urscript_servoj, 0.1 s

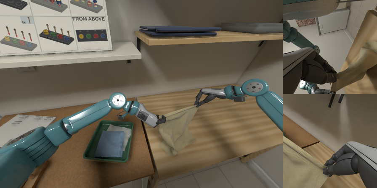R joints 10 62 17 104 90 -71 -5, 464 -402 220, 2 36 -93, 95 28 13, 0, tips 15 45 125, 22 52 126, 2 46 125. L joints 72 11 -73 87 113 -50 -121, 425 -170 215, 31 -79 -54, 92 40 -6, 0, tips 13 -42 125, 21 -50 126, 3 -50 125. Torso joints 284. Base. Head -12 38. Camera 161 -18 592, 77 -16 -62, -21 -98 0
servoj([0.1710, 1.0830, 0.2892, 1.8086, 1.5771, -1.2420, -0.0883]) # right
rq_move(255) # right
set_thumb([0.015, 0.045, 0.125]) # right
set_index([0.022, 0.052, 0.126]) # right
set_middle([0.002, 0.046, 0.125]) # right
servoj([1.2559, 0.1857, -1.2801, 1.5099, 1.9732, -0.8720, -2.1177]) # left
rq_move(255) # left
set_thumb([0.013, -0.042, 0.125]) # left
set_index([0.021, -0.050, 0.126]) # left
set_middle([0.003, -0.050, 0.125]) # left
set_torso([0.284])
set_base([0.000, 0.000, 0.0000])
set_head([-0.2092, 0.6642])

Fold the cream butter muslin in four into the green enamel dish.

servoj([0.2632, 1.0688, 0.1728, 1.7504, 1.5510, -1.2084, -0.1084]) # right
set_thumb([0.019, 0.078, 0.109]) # right
set_index([0.018, 0.028, 0.114]) # right
set_middle([0.005, 0.038, 0.120]) # right
servoj([1.2502, 0.1582, -1.2656, 1.4085, 1.9886, -0.9419, -2.2191]) # left
set_thumb([0.019, -0.076, 0.109]) # left
set_index([0.019, -0.028, 0.115]) # left
set_middle([0.005, -0.040, 0.119]) # left
set_head([-0.2118, 0.6643])
